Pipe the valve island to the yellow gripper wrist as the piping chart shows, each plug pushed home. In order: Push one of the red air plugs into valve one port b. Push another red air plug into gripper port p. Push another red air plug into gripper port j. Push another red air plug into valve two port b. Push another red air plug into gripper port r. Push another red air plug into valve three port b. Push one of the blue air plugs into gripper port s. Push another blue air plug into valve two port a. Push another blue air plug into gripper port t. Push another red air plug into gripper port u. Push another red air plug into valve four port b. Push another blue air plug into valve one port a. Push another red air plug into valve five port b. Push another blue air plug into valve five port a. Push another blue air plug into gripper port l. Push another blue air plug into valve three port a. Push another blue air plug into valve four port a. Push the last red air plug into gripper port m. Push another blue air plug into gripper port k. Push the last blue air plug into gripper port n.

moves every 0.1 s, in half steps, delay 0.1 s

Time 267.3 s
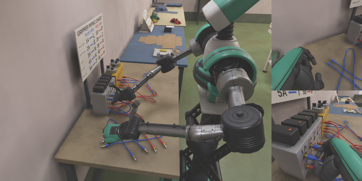C532 R465680512443580517516490598000t517537606i519555607m507544573r490540565l479539558e547628537 L480660416511587548597500478013t518473606i517433608m506457574r490460566l478461559e568590350

Rm500500497r500500497l501500497
Rt503518489i504482488m500500497r500500497
Rt502514492i503485491m500500497l501501498
Rt501510495i502489494m500500497r500500497l500500498
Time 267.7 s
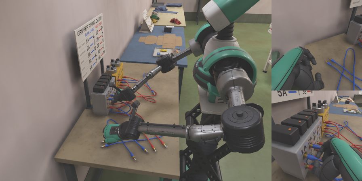C532 R466680512443580517515491598000t518537606i519554607m507544569r490540562l479539555e547628537 L480660416511587548597500478013t518473606i517433608m506457574r490460566l478461559e568590350

Rt501511494i502488493m500500497l500500498
R498500500t502514492i503485491m500500497r500501497l500500498
R496500501t502516490i503483489m500500497r500501497l500501498
R494498501t502518489i503482488m500500497
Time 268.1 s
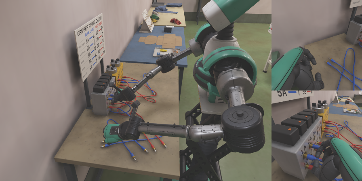C532 R466680512442580517515491598000t518537606i519554608m507544566r490540559l479540553e547628537 L480660416511587548597500478013t518473606i517433608m506457574r490460566l478461559e568590350

R492498502t503520487i505480486r500501498l500501499
R486498503i505480485m500501498l500501499
R482500504r500501499
R476498505t503520487r500501499l500501499
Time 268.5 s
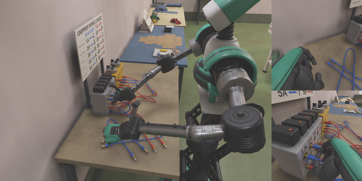C532 R465680512443580517515490598000t517537605i519554607m507545563r490541557l478541551e546628536 L480660416511587548597500478013t518473606i517433608m506457574r490460566l478461559e568590350

R471498508i505480486r500502499
R471498506
hold
R480498504
